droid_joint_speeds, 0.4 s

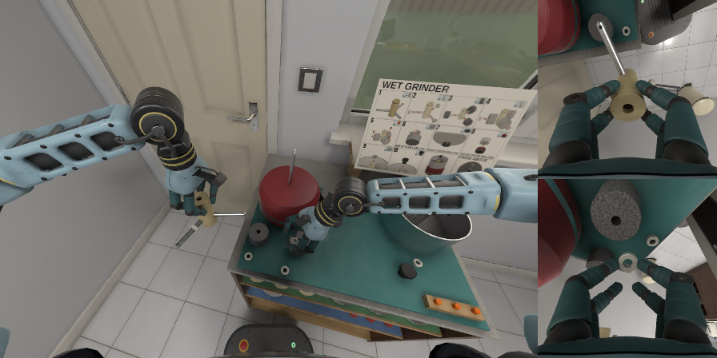R joints 103 52 -123 126 -80 40 51, 360 -69 944, -4 50 -87, -98 -19 -6, 22, tips 19 -18 131, 19 20 131, -19 14 130, -19 -15 130. L joints 96 52 -81 121 -80 99 -133, 388 159 1090, 0 0 -100, -92 40 0, 18, tips 19 18 130, 19 -17 130, -19 -16 130, -19 16 130. Torso joints 743. Base. Camera 134 -1 1443, 68 -1 -73, -1 -100 0

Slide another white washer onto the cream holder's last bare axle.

[-0.65, 0.66, 0.48, -0.30, 1.61, 0.13, -1.37, 0.94, 0.000, 0.000, 0.000, 0.000, 0.000, 0.000, 0.000, 0.000, 0.000, 0.000, 0.000, 0.000, -0.02, -0.50, -0.04, -0.18, -0.05, -0.06, 0.31, 0.97, 0.000, 0.000, 0.000, 0.000, 0.000, 0.000, 0.000, 0.000, 0.000, 0.000, 0.000, 0.000, 0.000, 0.000, 0.000, 0.000]
